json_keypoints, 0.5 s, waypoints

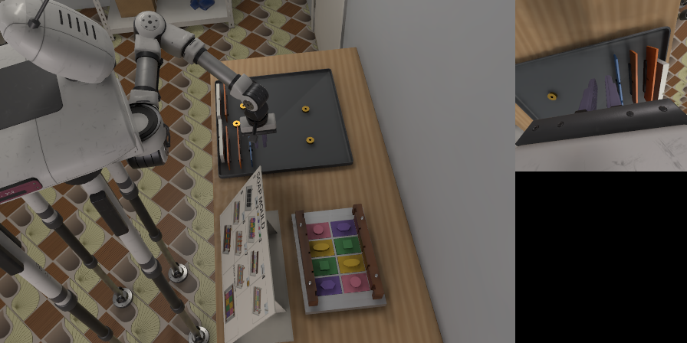R 586 71 110, 1 0 -100, -96 29 -1, 16. Base. Camera 297 -845 1336, 16 55 -82, 93 -37 -7
{"arm": {"points": [584.2, 71.5, 230.3, 602.8, 66.1, 110.5, 568.7, 76.6, 110.1]}, "base": [0.0, 0.0, 0.000]}

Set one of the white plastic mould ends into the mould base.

{"arm": {"points": [495.1, 191.3, 216.5, 512.8, 187.2, 96.6, 478.6, 197.4, 96.5]}}
